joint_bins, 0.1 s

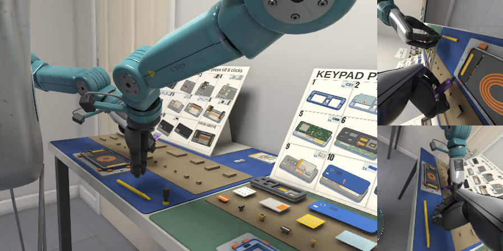R joints 79 42 -117 130 -160 48 -120, 319 -70 47, 0 0 -100, 58 82 0, 1, tips 16 38 124, 25 54 125, 6 55 124. L joints 41 41 -72 117 22 -44 -17, 424 66 38, 56 4 -82, -8 100 0, 8, tips 17 -31 106, 18 -62 108, 6 -45 63. Torso joints 336. Base. Camera 33 -585 252, 62 77 -19, 78 -62 4

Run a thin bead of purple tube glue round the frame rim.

128 128 128 128 128 128 128 0 128 128 128 128 128 128 128 128 128 128 129 128 128 129 129 127 0 128 128 128 128 128 128 128 128 128 128 128 128 128
